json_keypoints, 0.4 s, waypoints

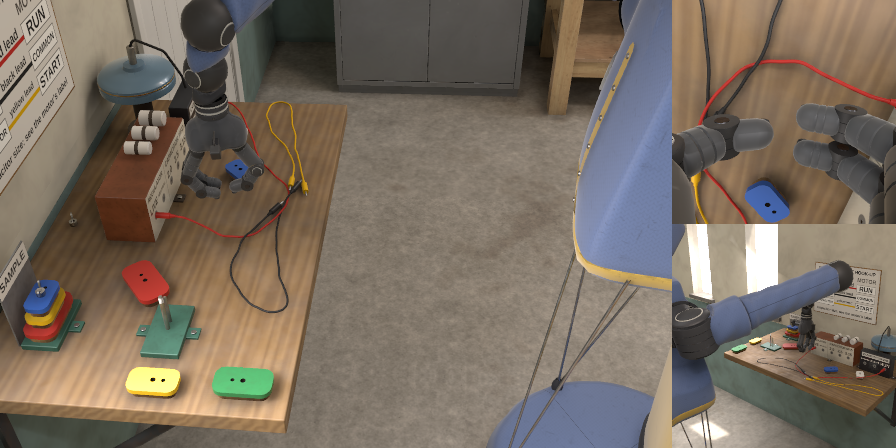R 818 38 85, -1 0 -100, 95 32 -1, 16, tips 0 -20 159, 15 18 160, -15 19 160. Base. Camera 232 1197 1057, 23 -73 -64, -96 -27 -4
{"arm": {"points": [819.2, 38.6, 205.2, 801.3, 32.8, 85.4, 835.0, 44.1, 85.1], "thumb": [0.0, -19.6, 158.6], "index": [15.2, 18.2, 159.9], "middle": [-15.2, 18.5, 159.7]}, "base": [0.0, 0.0, 0.000]}

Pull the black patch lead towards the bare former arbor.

{"arm": {"points": [781.3, 127.5, 198.3, 762.7, 123.7, 78.5, 797.5, 131.4, 78.1], "thumb": [0.0, -20.3, 159.1], "index": [15.2, 18.4, 159.7], "middle": [-15.2, 18.4, 159.6]}}
